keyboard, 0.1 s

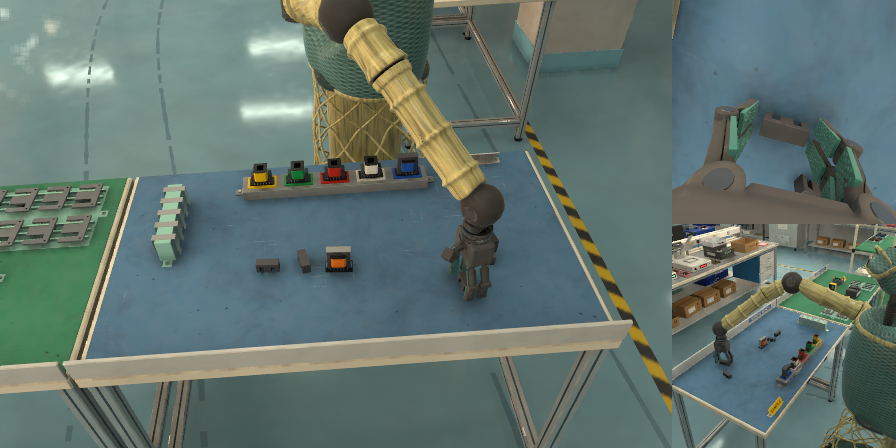R 262 1000 828, 0 100 -1, -26 1 97, 74. Base. Camera 1027, -3 70 71, 100 4 0

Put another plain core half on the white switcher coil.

> f1 w1
